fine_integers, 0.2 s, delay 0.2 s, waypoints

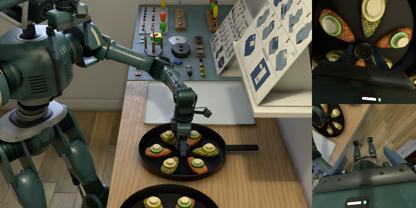R 346 -67 475, 0 0 -100, 0 -100 0, 110. L 535 231 38, 0 0 -100, 64 -77 0, 62. Base. Camera 1304 -783 1014, -56 63 -53, 75 66 -1
34599,-6680,47512,31414,1,4,11000,53550,23129,3823,29540,10686,40,6191,0,0,0

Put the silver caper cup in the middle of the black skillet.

34599,-6700,47459,31409,1,3,11000,53412,23273,5294,29541,10679,40,6591,-20,15,-4
